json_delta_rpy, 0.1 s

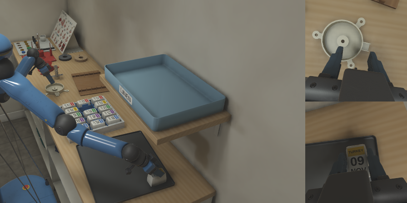R 630 -682 78, 66 -3 -75, -5 -100 0, 45. L 397 349 112, 39 0 -92, 0 -100 0, 55. Base. Camera 21 -1544 1141, 45 71 -54, 86 -51 6

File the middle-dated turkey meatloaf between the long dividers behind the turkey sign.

{"right": {"position": {"x": -0.2, "y": 0.8, "z": -0.3}, "rotation": {"roll": 0.0, "pitch": 0.5, "yaw": 0.0}, "grip": 0.45}}
